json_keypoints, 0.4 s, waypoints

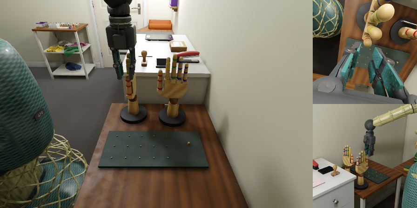R 578 -6 267, 1 0 -100, 100 -4 1, 27. Base. Camera 674 -525 506, 2 81 -58, 100 -1 2
{"arm": {"points": [577.1, -5.5, 387.1, 554.6, -4.7, 266.9, 601.9, -6.5, 267.4]}, "base": [0.0, 0.0, 0.000]}

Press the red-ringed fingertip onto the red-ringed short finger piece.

{"arm": {"points": [574.4, -50.7, 464.2, 535.3, -49.3, 343.9, 615.6, -52.3, 344.6]}, "base": [-0.1, 0.0, 0.000]}
